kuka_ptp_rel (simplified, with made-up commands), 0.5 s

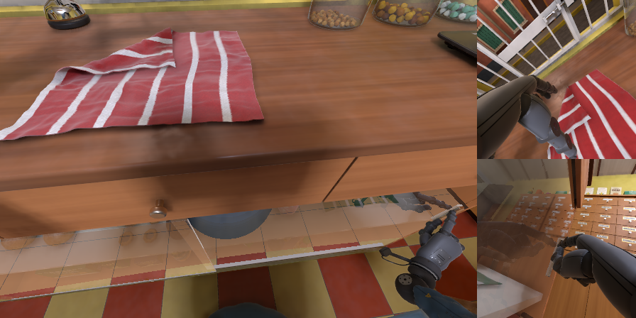R joints -10 40 -10 74 -80 -77 161, 357 -660 465, 58 -69 -44, 7 -50 87, 0, tips 35 77 94, 30 116 118, 6 40 65, -13 38 59. L joints 136 16 -59 86 75 -116 64, 585 65 1066, 0 0 -100, -100 0 0, 96, tips 17 13 122, 29 -106 123, 6 -107 125, -18 -107 121. Torso joints 90. Camera 263 -15 1077, 61 -11 -78, -18 -98 0

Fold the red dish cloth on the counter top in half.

R: PTP_REL {A1 -7.10, A2 -2.07, A3 -0.82, A4 6.78, A5 -3.54, A6 -5.54, A7 -0.36}
R: SET_index({index_x -0.8, index_y -3.5, index_z 0.5})
